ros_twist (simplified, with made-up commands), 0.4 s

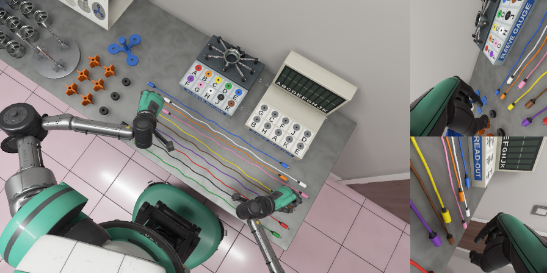R 415 -335 895, -1 -79 -61, 100 -1 0, 7, tips 15 29 124, 16 59 124, 6 44 74, -10 40 66, -21 39 59. L 428 282 981, 0 60 -80, -100 0 0, 9, tips 16 -27 124, 16 -58 124, 6 -44 74, -10 -41 65, -21 -39 59. Base. Camera 275 -58 1877, 18 12 -98, 54 -84 0

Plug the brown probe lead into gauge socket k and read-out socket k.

right_twist: {linear: {x: 0.001, y: 0.000, z: -0.028}, angular: {x: 0.00, y: 0.00, z: 0.00}}
right_gripper: {position: 0.008}
right_thumb: {thumb_x: 0.000, thumb_y: 0.003, thumb_z: 0.001}
right_index: {index_x: 0.000, index_y: 0.000, index_z: 0.000}
right_middle: {middle_x: 0.000, middle_y: 0.000, middle_z: 0.000}
right_ring: {ring_x: 0.000, ring_y: 0.000, ring_z: 0.000}
right_little: {little_x: 0.000, little_y: -0.003, little_z: 0.000}
left_twist: {linear: {x: -0.011, y: -0.016, z: -0.190}, angular: {x: 0.44, y: -0.01, z: 0.01}}
left_gripper: {position: 0.008}
left_thumb: {thumb_x: 0.000, thumb_y: -0.001, thumb_z: 0.001}
left_index: {index_x: -0.002, index_y: -0.012, index_z: 0.003}
left_middle: {middle_x: -0.002, middle_y: 0.000, middle_z: 0.001}
left_ring: {ring_x: 0.000, ring_y: 0.003, ring_z: 0.000}
left_little: {little_x: 0.001, little_y: 0.000, little_z: 0.003}
cmd_vel: {linear: {x: 0.000, y: 0.000}, angular: {z: 0.000}}
